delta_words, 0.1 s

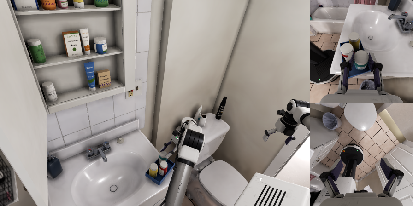R 660 674 636, 0 100 0, 98 0 -18, 96. L 125 880 697, -69 54 -49, -58 0 82, 40. Camera 1867, 4 60 80, 100 -7 0

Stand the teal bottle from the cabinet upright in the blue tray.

R right 0 L down 15 near 1 tipaway 0 open 10
